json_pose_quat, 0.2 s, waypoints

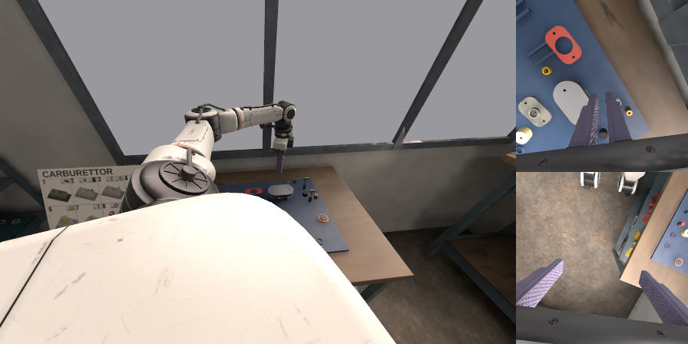R 441 5 423, 0 0 -100, 0 100 0, 128. L 402 629 119, 0 0 -100, 61 79 0, 14. Base. Head 70 38. Camera 99 81 586, 27 74 -61, 94 -34 0
{"right": {"position": [0.441, 0.005, 0.423], "rotation": [0.000, 0.000, 1.000, 0.000], "gripper": 0.128}, "left": {"position": [0.402, 0.629, 0.119], "rotation": [0.000, 0.322, 0.947, -0.001], "gripper": 0.014}, "base": [0.000, 0.000, 0.000], "head": [1.220, 0.662]}

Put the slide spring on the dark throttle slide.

{"right": {"position": [0.440, 0.005, 0.423]}, "left": {"position": [0.454, 0.626, 0.079], "rotation": [-0.001, 0.325, 0.946, 0.001], "gripper": 0.025}, "head": [1.219, 0.662]}
